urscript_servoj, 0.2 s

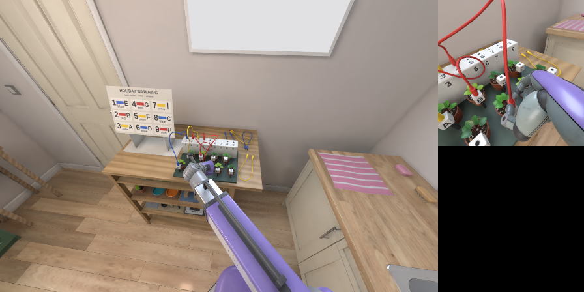R joints -53 86 66 -43 -62 131, 547 463 1004, 43 52 -74, 66 -74 -14, 0, tips 19 36 104, 19 58 103, 7 33 70, -8 29 64, -17 31 56. Torso joints 700. Base. Head 18 43. Camera 34 198 1686, 70 23 -68, 31 -95 0
servoj([-0.9210, 1.4954, 0.066, -0.7564, -1.0820, 2.2915])
rq_move(255)
set_thumb([0.019, 0.036, 0.104])
set_index([0.019, 0.058, 0.103])
set_middle([0.007, 0.033, 0.070])
set_ring([-0.008, 0.029, 0.064])
set_little([-0.017, 0.031, 0.056])
set_torso([0.700])
set_base([0.000, 0.000, 0.0000])
set_head([0.3201, 0.7437])

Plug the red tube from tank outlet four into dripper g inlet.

servoj([-0.9209, 1.4834, 0.067, -0.7594, -1.0731, 2.3006])
rq_move(254)
set_thumb([0.022, 0.061, 0.085])
set_index([0.025, 0.035, 0.083])
set_middle([0.007, 0.033, 0.071])
set_ring([-0.008, 0.029, 0.063])
set_little([-0.016, 0.031, 0.057])
set_base([0.000, 0.000, 0.0001])
